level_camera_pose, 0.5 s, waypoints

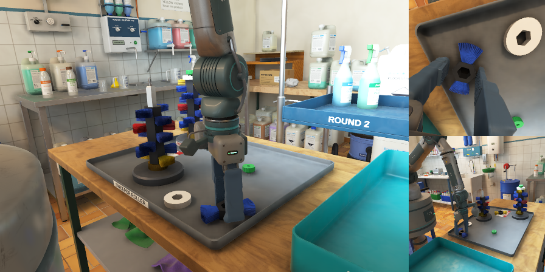R 28 281 495, 0 100 1, -23 -1 97, 55. Camera 303, -1 28 96, 100 4 0
R507570374500600501477499597055

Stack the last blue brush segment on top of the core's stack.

R507570374500600501477499597035
